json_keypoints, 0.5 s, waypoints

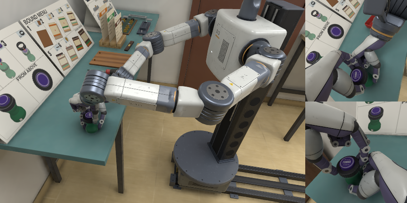R 711 206 14, 14 73 -67, 98 -20 -1, 24, tips 14 20 124, 17 73 126, 6 45 63, -10 43 56, -22 42 51. L 712 210 70, 0 0 -100, -47 88 0, 45, tips 15 -16 124, 23 -76 125, 6 -76 125, -10 -42 56, -22 -42 51. Base. Camera 650 791 599, -21 -75 -63, -97 22 7
{"right": {"points": [694.1, 118.3, 94.3, 689.3, 209.9, 13.8, 732.3, 201.3, 13.5], "thumb": [14.1, 20.2, 123.8], "index": [17.2, 73.5, 125.8], "middle": [6.4, 44.6, 62.5], "ring": [-9.9, 43.1, 56.1], "little": [-21.9, 41.9, 51.1]}, "left": {"points": [711.0, 210.7, 189.6, 696.0, 239.2, 69.5, 727.0, 181.7, 69.8], "thumb": [15.2, -16.0, 124.3], "index": [23.4, -76.1, 125.2], "middle": [5.8, -76.5, 125.4], "ring": [-9.8, -42.3, 56.0], "little": [-22.0, -41.6, 50.7]}, "base": [0.0, 0.0, 0.000]}

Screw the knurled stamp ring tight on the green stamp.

{"right": {"points": [693.8, 119.1, 93.1, 696.7, 209.0, 12.3, 724.9, 203.4, 12.3], "thumb": [15.6, 56.0, 111.0], "index": [20.3, 35.5, 111.0], "middle": [6.4, 44.6, 62.4], "ring": [-10.1, 42.5, 55.7], "little": [-21.2, 41.2, 51.2]}, "left": {"points": [711.4, 210.1, 190.0, 696.9, 239.8, 69.9, 727.1, 180.3, 70.1], "thumb": [15.2, -14.3, 124.3], "index": [23.4, -78.1, 125.2], "middle": [5.8, -78.0, 125.5], "ring": [-9.9, -42.5, 55.8], "little": [-21.4, -40.9, 51.2]}}
